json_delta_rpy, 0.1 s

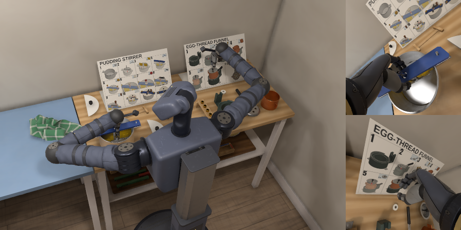R 600 -531 203, 0 0 -100, 87 -50 0, 17, tips 15 30 124, 24 62 125, 6 63 125, -10 40 66, -22 39 60. L 452 149 100, 0 0 -100, -100 9 0, 46, tips 15 -17 125, 24 -78 126, 6 -78 126, -10 -41 64, -21 -39 59. Base. Camera -761 517 1520, 60 -35 -72, -45 -89 6

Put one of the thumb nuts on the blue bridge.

{"right": {"grip": 0.19}, "left": {"position": {"x": 0.4, "y": -0.1, "z": 1.8}}}
